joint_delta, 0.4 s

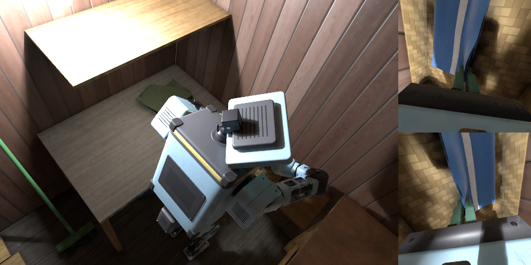R joints 98 23 -120 107 41 -64 14, 456 -87 36, 45 3 -90, 89 3 45, 6. L joints 61 29 -77 109 24 -85 -13, 451 98 35, 45 1 -89, -89 -2 -45, 7. Torso joints 481. Base. Camera -488 -337 1446, 45 38 -81, 75 -65 11

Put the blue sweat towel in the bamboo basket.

R505504504497526511483520 L505498507495527493490519 B500500500
